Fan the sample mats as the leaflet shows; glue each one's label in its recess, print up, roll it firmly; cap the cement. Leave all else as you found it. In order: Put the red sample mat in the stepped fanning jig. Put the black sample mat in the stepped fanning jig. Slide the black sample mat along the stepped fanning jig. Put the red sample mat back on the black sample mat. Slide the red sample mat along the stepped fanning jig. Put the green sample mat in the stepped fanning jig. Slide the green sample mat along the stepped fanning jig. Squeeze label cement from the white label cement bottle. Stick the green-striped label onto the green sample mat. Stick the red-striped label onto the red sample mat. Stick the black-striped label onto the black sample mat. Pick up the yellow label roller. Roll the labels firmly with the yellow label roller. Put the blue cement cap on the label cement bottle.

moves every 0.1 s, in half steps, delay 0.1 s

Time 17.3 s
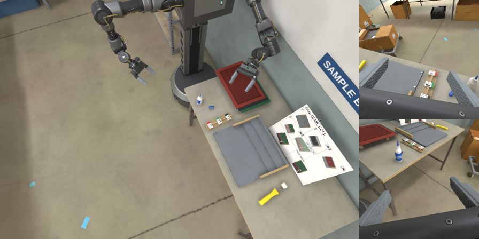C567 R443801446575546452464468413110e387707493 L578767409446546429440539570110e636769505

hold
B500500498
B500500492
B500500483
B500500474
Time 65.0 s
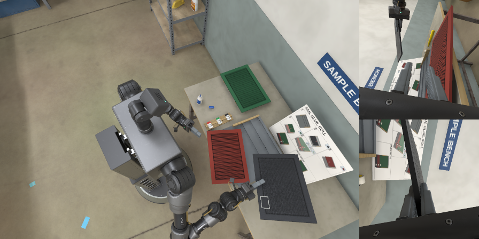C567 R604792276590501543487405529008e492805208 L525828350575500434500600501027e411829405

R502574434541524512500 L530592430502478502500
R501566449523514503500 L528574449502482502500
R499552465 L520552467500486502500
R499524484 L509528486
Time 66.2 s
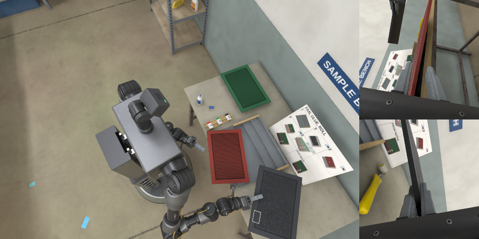C567 R605810260597501525501400499008e480812218 L533849334585501448499600501027e413831382

hold
hold
R498494500498500492500 L513500493500500498500
L527500484
L540500475
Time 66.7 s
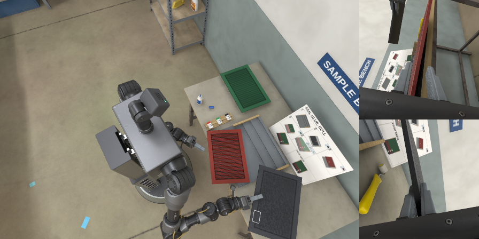C567 R605810261597500525500400500008e480812218 L533849334585501448500600501027e414831382

R500496500499500496500 L544500474
L544500474
L544500474
L540500475
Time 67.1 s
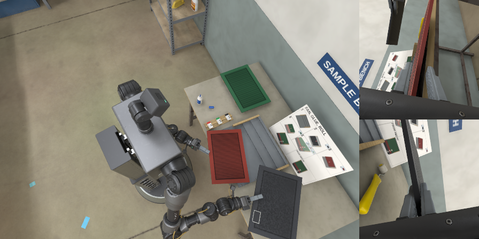C567 R605810261597500525500400500008e480812218 L541849329585500447500600501027e422832378

L534498478
L519498486
L507500494
hold
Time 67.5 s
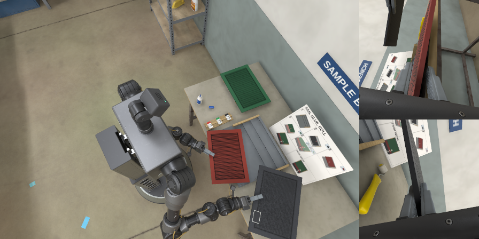C567 R605810261597500525500400500008e480812218 L548849325585500447500600501027e430831375

L498498502500500500473
hold
hold
hold
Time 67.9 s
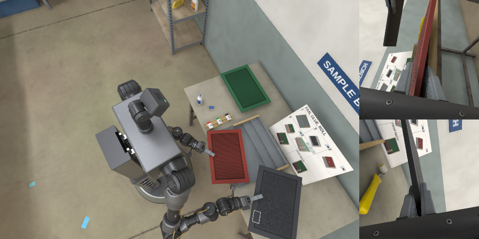C567 R605810261597500525500400500008e480812218 L548849325585501448500600501017e430831375

hold
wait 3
L496476501
L493452506
L489422515500504498500
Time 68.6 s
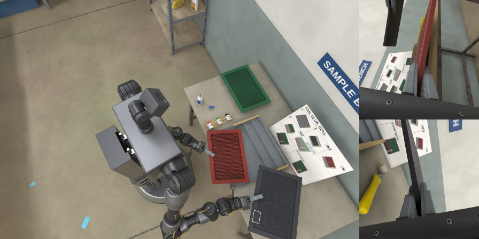C567 R605810261597500525500400500008e480812218 L548848325585501448499600501008e429831375

L485404526498506490500
L485390546497512488500
L485386565498516490500
L491388584498520490500
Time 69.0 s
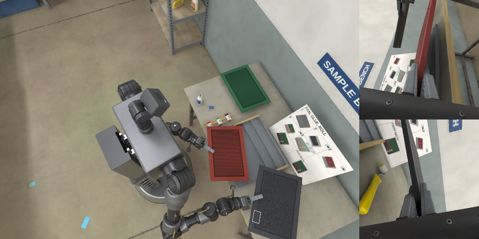C567 R605810261597500525500400500008e480812218 L546833329583504444496600501008e426832379

L495398591498520490500
L503408600498520490500
R495494503 L508416605498520492500
R485500516499494494500 L514426612498522492500
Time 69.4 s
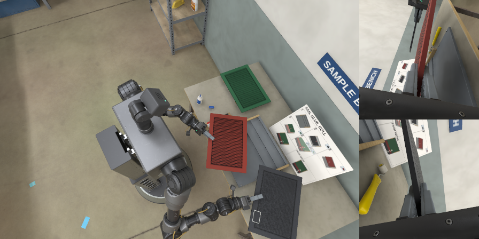C567 R605810261597500525500400500008e480812218 L545813348572503431497600501008e438829409

R469510535499486494500 L517434617498522492500
R447522558499476494500 L520444621496522493500
R428530573497472495500 L522450622497520495500
R413536582497468495500 L522460622497522495500
